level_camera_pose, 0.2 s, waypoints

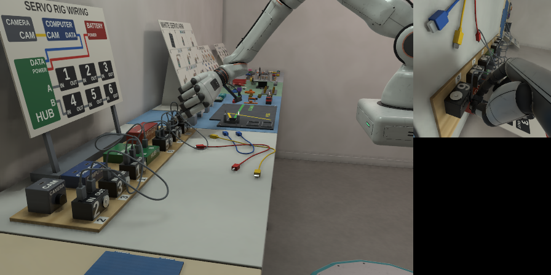R -101 270 1231, -85 52 3, -2 2 -100, 0, tips 34 59 174, 31 89 178, 8 53 98, -14 52 85, -30 52 79. Base. Camera 344, 0 28 96, 100 -1 0
R475567558415552503498502400000t500500500i500500500m500500500r500500500l500500500 B500500500

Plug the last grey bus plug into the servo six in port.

R475568558t500515494i500484495r500499501l501500500
